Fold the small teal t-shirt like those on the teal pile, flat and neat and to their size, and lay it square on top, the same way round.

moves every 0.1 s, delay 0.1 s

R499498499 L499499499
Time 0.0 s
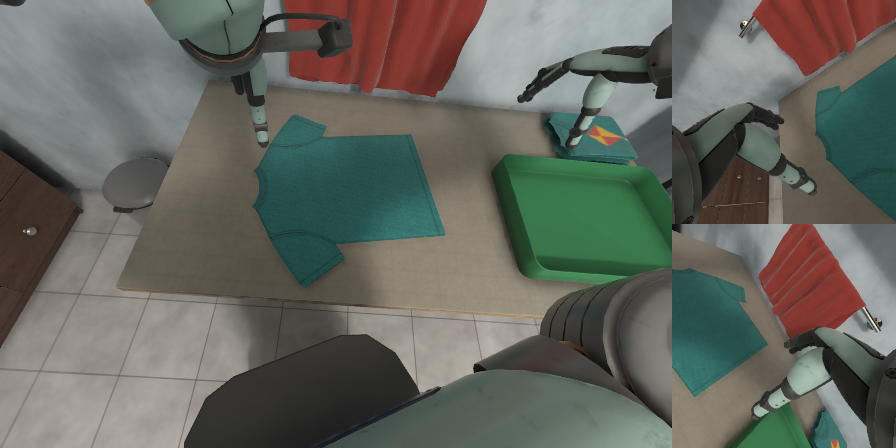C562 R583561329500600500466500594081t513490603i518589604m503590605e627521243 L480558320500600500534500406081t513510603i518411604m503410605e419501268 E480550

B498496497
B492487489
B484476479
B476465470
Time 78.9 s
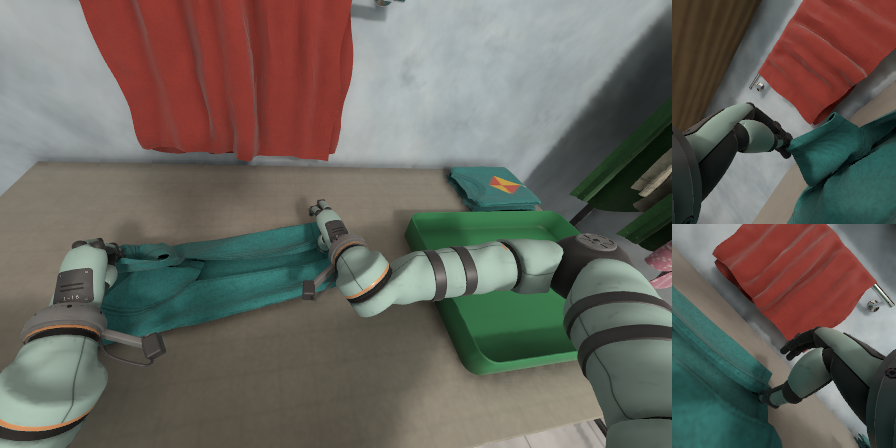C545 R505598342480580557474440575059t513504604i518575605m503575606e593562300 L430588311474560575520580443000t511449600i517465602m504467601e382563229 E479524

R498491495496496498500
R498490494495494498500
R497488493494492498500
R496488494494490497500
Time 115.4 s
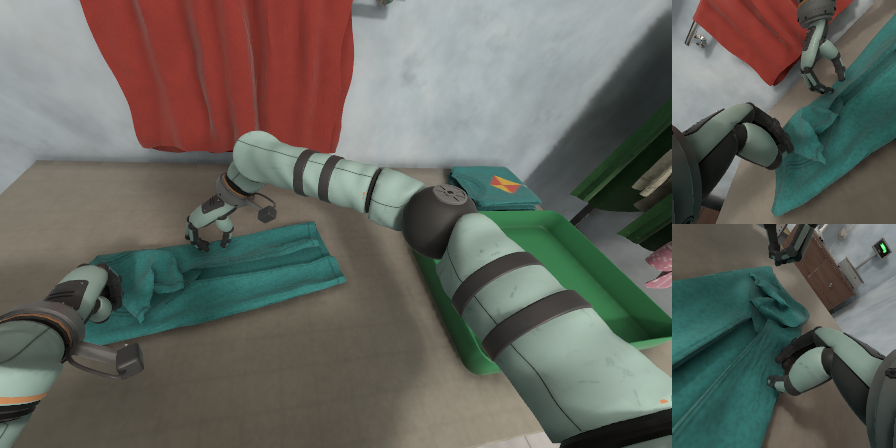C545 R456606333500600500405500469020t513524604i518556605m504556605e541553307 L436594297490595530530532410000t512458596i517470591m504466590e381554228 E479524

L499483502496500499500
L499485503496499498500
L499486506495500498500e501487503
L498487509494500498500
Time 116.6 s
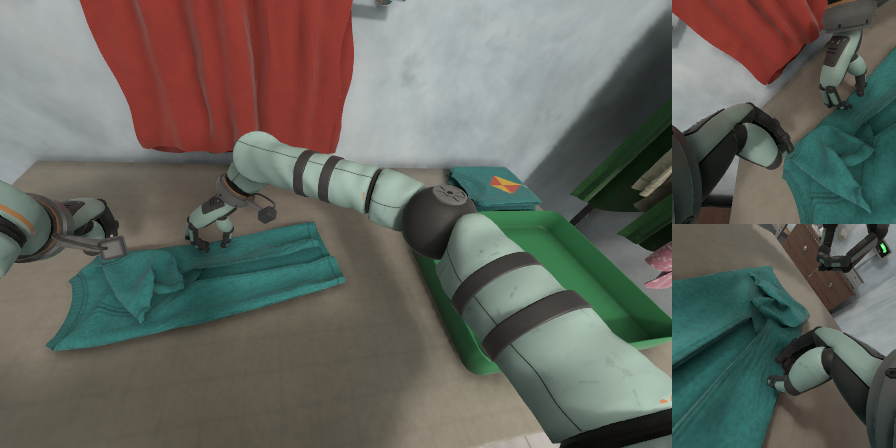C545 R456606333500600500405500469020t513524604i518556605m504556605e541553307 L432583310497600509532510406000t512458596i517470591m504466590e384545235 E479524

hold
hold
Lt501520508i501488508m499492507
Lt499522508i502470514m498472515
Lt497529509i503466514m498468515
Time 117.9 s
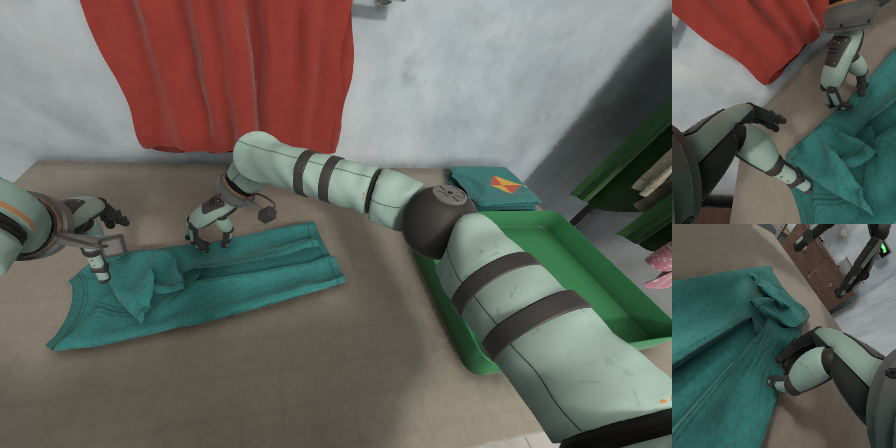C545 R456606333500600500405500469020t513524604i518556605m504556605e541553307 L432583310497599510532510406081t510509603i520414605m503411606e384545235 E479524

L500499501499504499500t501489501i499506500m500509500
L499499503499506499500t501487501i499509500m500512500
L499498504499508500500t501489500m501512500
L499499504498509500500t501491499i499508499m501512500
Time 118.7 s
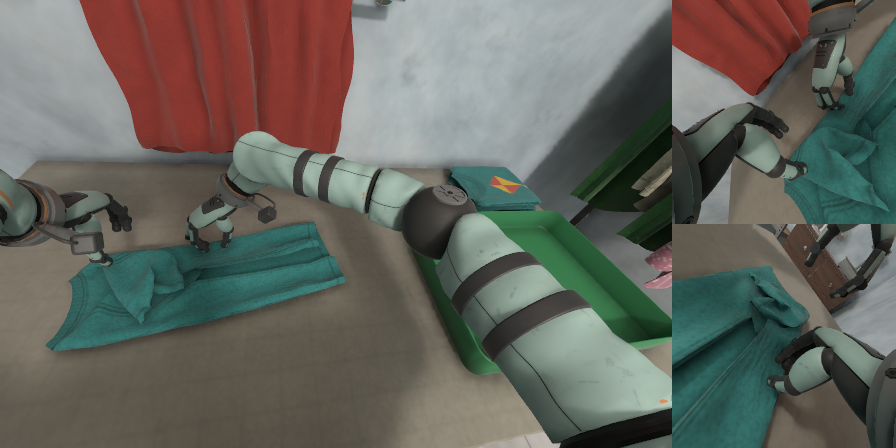C545 R456606333500600500405500469020t513524604i518556605m504556605e541553307 L431584313499600506512506401045t513490605i518432606m504432605e383546233 E479524

L499501506498513500500t501485497i500510498m500505499
L500502506498514500500t500499500i500504500m500503500
L500502506498514500500t500494499i500507499m500504499
L500503505499515501500t501483495i499513497m500509498
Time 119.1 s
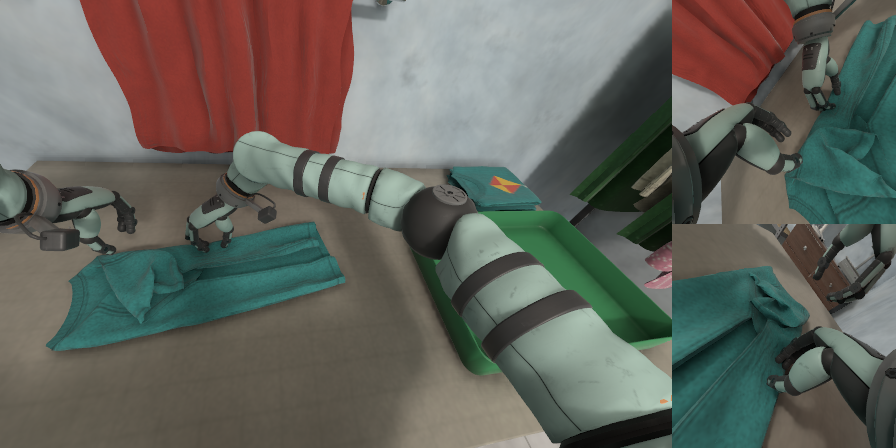C545 R456606333500600500405500469020t513524604i518556605m504556605e541553307 L430585316501600502488502401026t513479604i518441605m504439605e383549233 E479524

L500503505499515501500t500502500i500499500m500501500
L500503505499515500500t500505501m500499501
L500503505499514500500
L501504504500514500500
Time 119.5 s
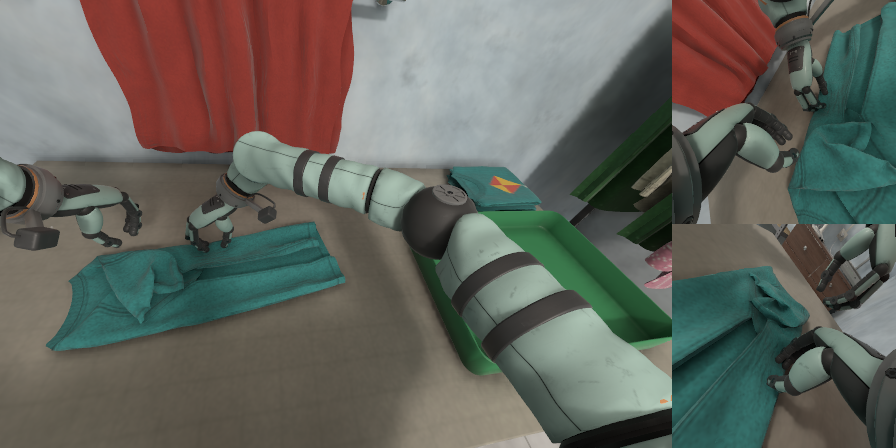C545 R456606333500600500405500469020t513524604i518556605m504556605e541553307 L430587319500600500466500406023t513478604i518442605m504442605e384552234 E479524

L502505503500514500500
L501505503500513500500
L501505504501513500500
L502505503501512500500
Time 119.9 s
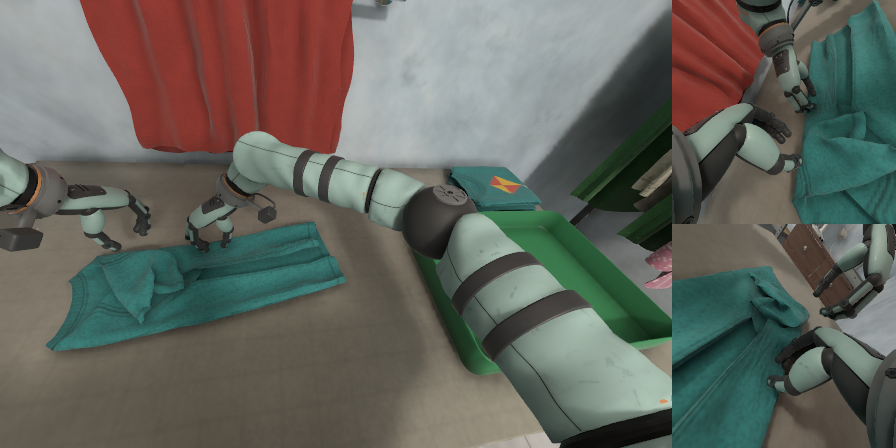C545 R456606333500600500405500469020t513524604i518556605m504556605e541553307 L430590321500600499450500414028t513481604i518441605m504441605e385554236 E479524

L502506502500511501500
L502505502500510501500
L502505502500509500500
L502505502500508500500
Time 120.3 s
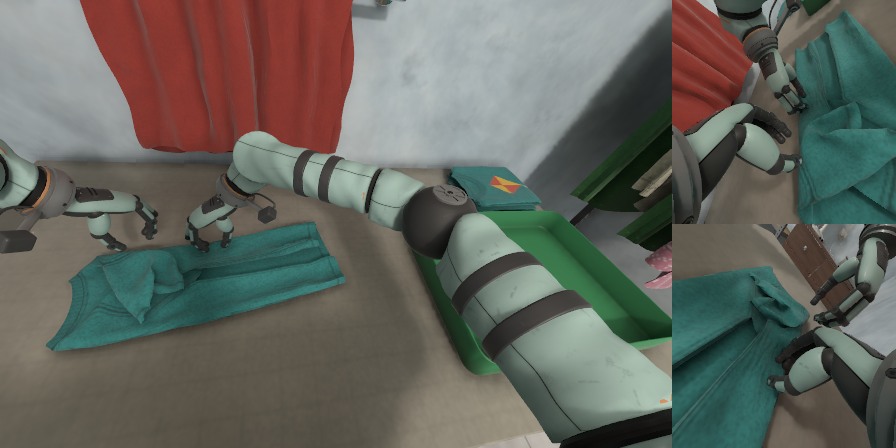C545 R456606333500600500405500469020t513524604i518556605m504556605e541553307 L430593322500600500435500424028t513481604i518441605m504440605e387557238 E479524

L501504501500507500500
L502503500500506500500
L502501500
hold
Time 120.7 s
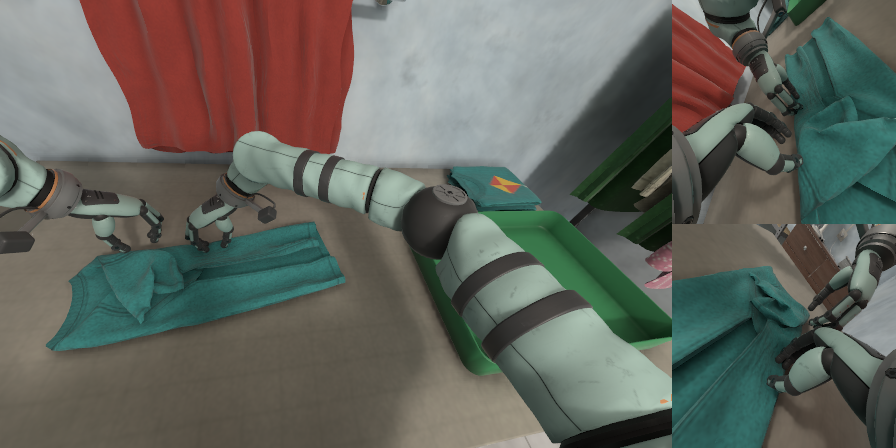C545 R456606333500600500405500469020t513524604i518556605m504556605e541553307 L431596323500600500427500432028t513481604i518441605m504440605e389560240 E479524

hold
L501503498t500503500i500497500m500497500
L502507497t500509500i500491500m500491500
L503508496t500511500i500489500m500489500
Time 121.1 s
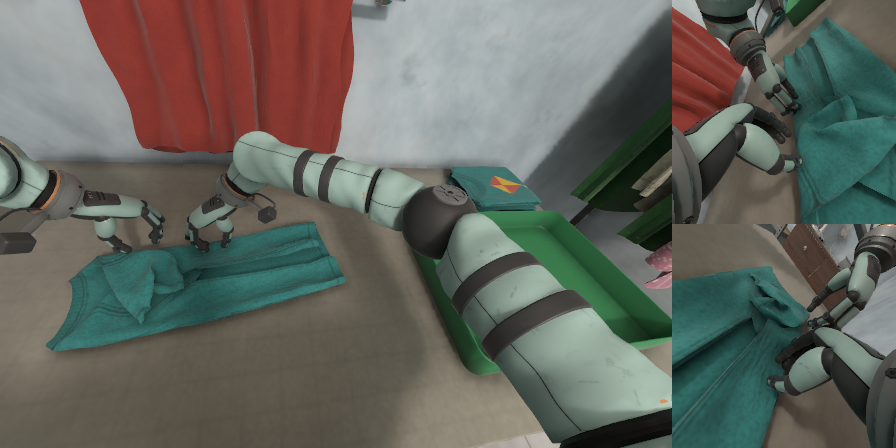C545 R456606333500600500405500469020t513524604i518556605m504556605e541553307 L431597323500600499427500432030t513482604i518439605m503439605e389561240 E479524

L503508496501500501500
L503508495
L503507495
L503505496
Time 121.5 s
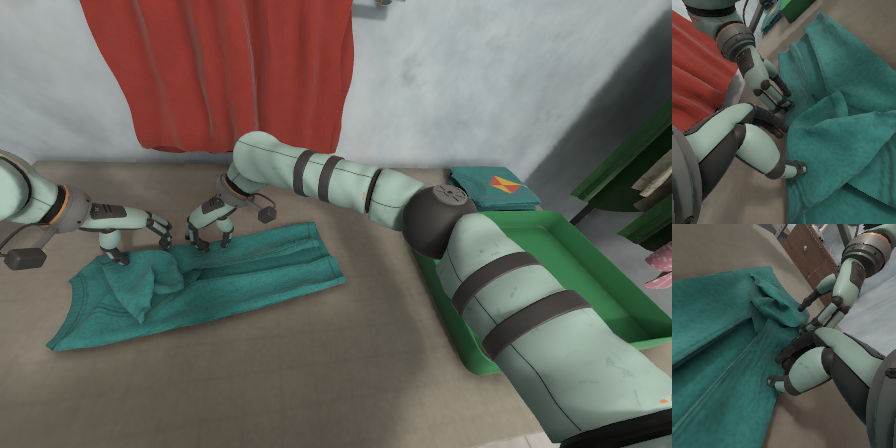C545 R456606333500600500405500469020t513524604i518556605m504556605e541553307 L432601321499600500427500432050t513491604i518429605m503429605e388563238 E479524

L504504495t500501500
L504502494
L504500494
L505498494
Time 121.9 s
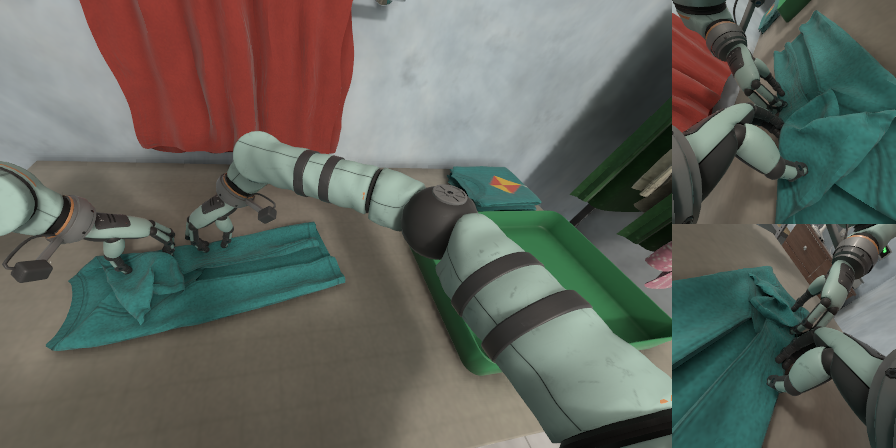C545 R456606333500600500405500469020t513524604i518556605m504556605e541553307 L433603320499600500427500432050t513492604i518429605m503429605e388564237 E479524

L505498494
L505499494
L505499493
L505498492
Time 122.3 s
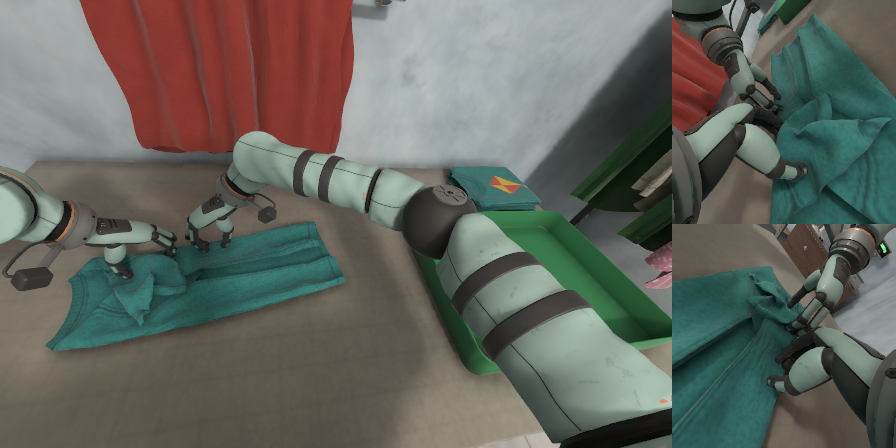C545 R456606333500600500405500469020t513524604i518556605m504556605e541553307 L435604317499600500427500432051t513492604i518429605m503429605e387564236 E479524

L506498492
L506498492
L505499493
L504499495
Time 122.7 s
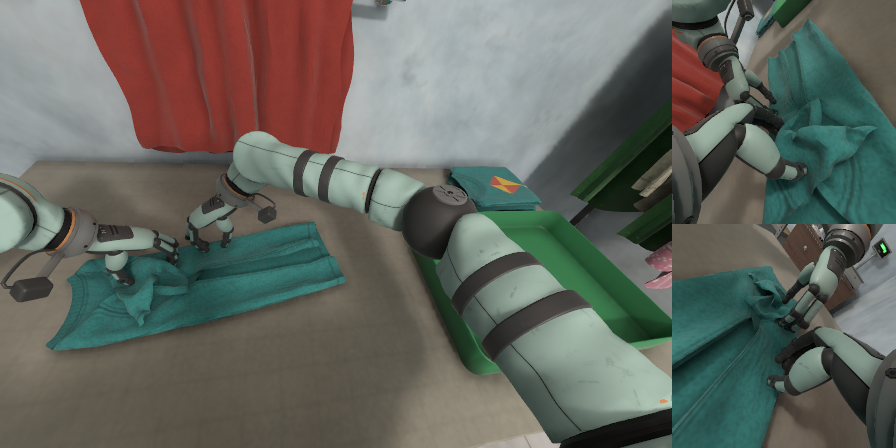C545 R456606333500600500405500469020t513524604i518556605m504556605e541553307 L437603314499600500427500432051t513492604i518429605m503429605e386564234 E479524

hold
hold
hold
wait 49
L501492500t500495500i500503500m500501500
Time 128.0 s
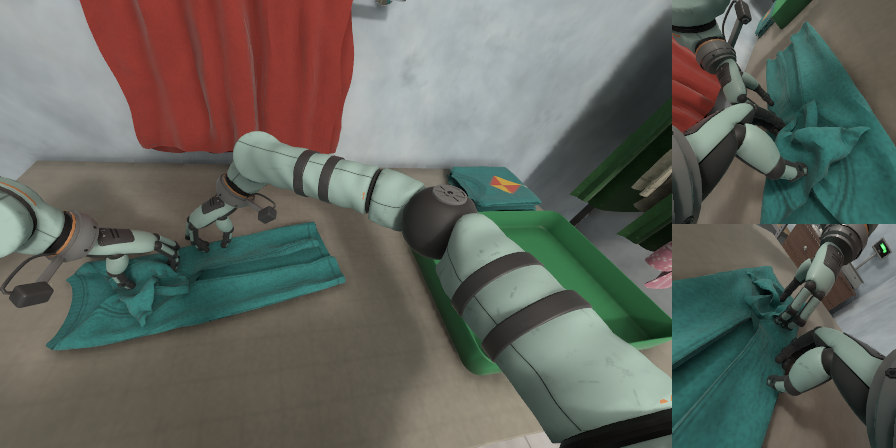C545 R456606333500600500405500469020t513524604i518556605m504556605e541553307 L437604313499600500427500432051t513492604i518429605m503429605e386564234 E479524

L500486500500501499500t501488499i500508500m500504499
L500486499t501480498i500513499m500507499
L499489500t500501500i500500501m500501500
L498492500i500496501
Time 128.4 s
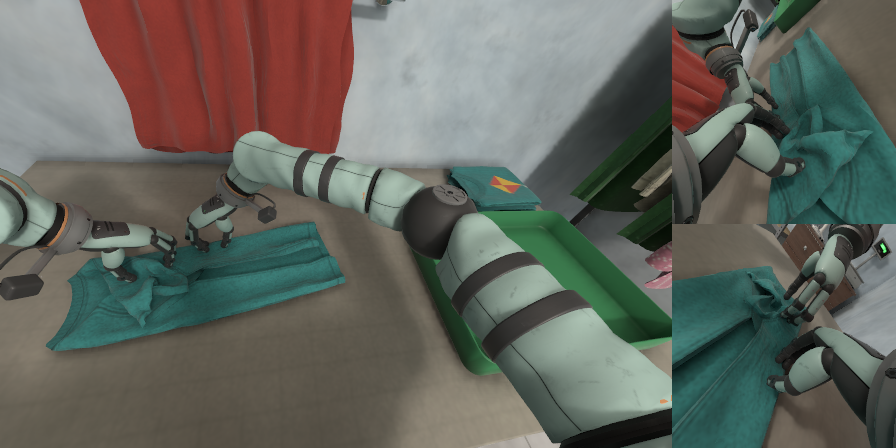C545 R456606333500600500405500469020t513524604i518556605m504556605e541553307 L437599313500600500426500432031t513479603i518438605m503434605e385561234 E479524

Li500493500
L500498500
hold
hold
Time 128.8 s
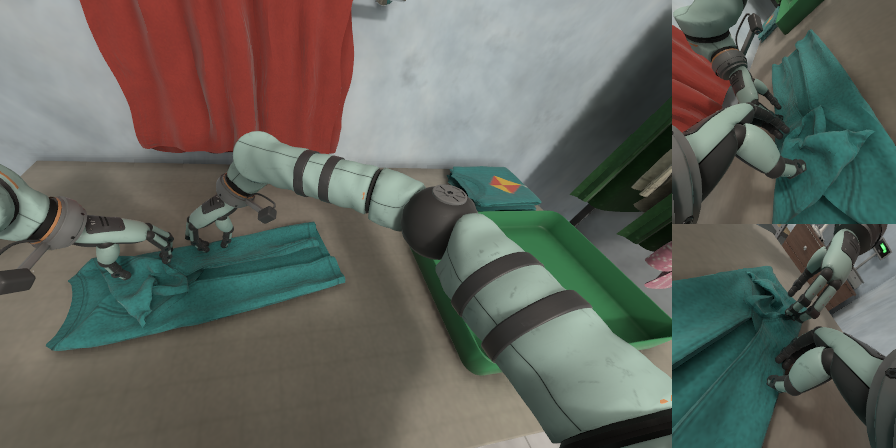C545 R456606333500600500405500469020t513524604i518556605m504556605e541553307 L436598314500600500426500432045t513489604i518432605m503431605e385561234 E479524

L495498500
L489498501
L488498501
L490498500500499501500
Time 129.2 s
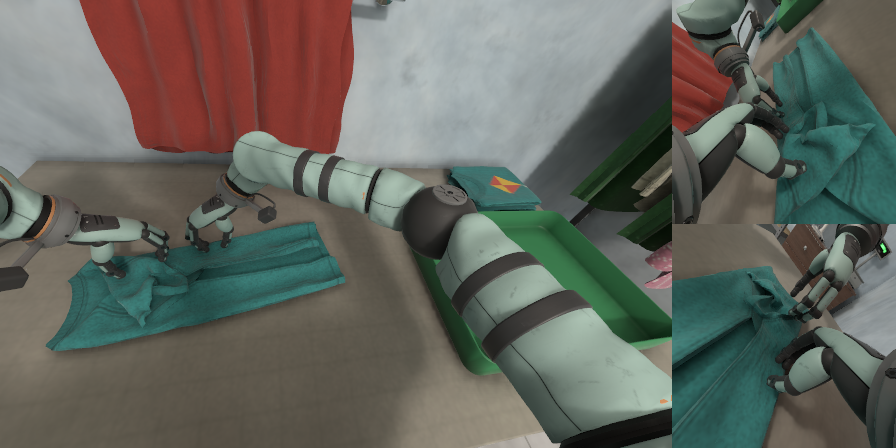C545 R456606333500600500405500469020t513524604i518556605m504556605e541553307 L434598314500600500426501432045t513489604i518431605m503431605e385561234 E479524

L493499500
L497500500
L500503499
L501506498
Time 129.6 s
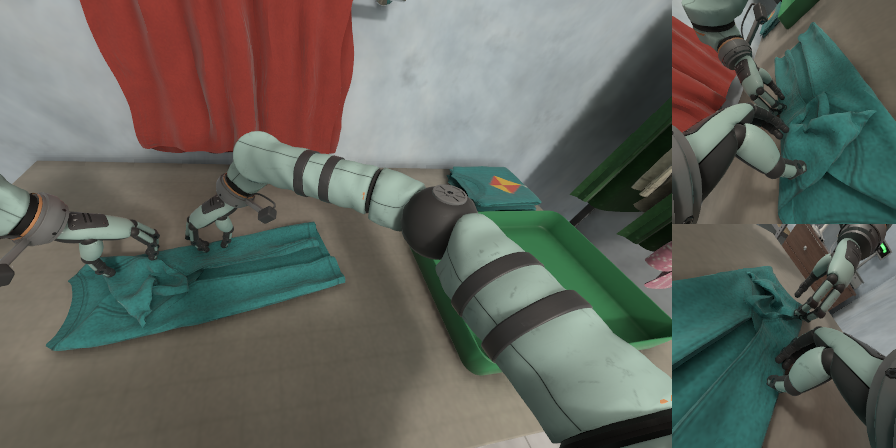C545 R456606333500600500405500469020t513524604i518556605m504556605e541553307 L430598315500600500427500432045t513489604i518431605m503431605e384561233 E479524

L501508498
L502509498
L503507498
L503503497
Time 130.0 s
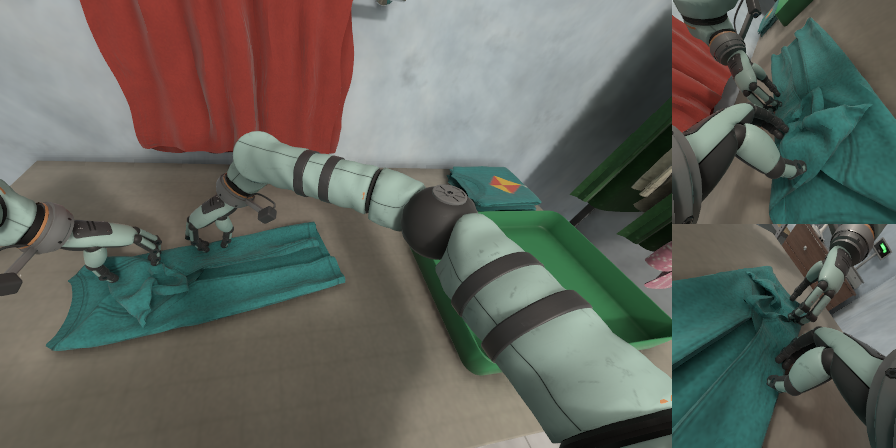C545 R456606333500600500405500469020t513524604i518556605m504556605e541553307 L430602314500600500427500432045t513489604i518431605m503431605e384563232 E479524

L503501496
L503499495
L504498494
L505498493
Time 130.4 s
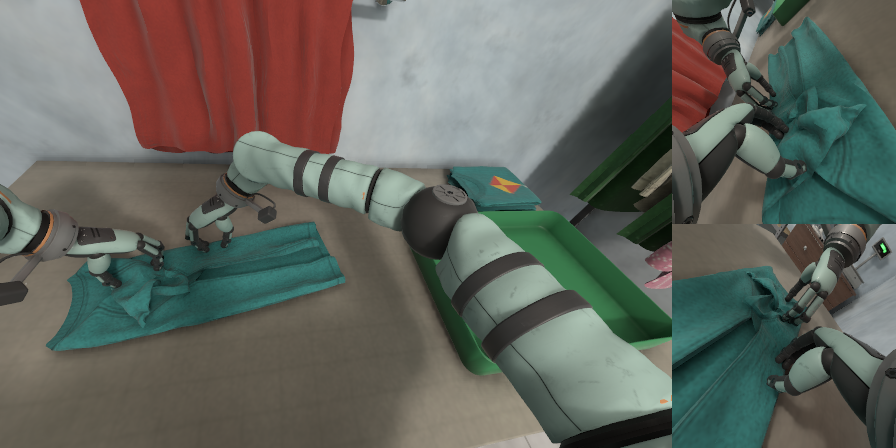C545 R456606333500600500405500469020t513524604i518556605m504556605e541553307 L431604313500600500427500432045t513489604i518431605m503431605e384563231 E479524

L506499493
L507499492
L507498491
L507498490
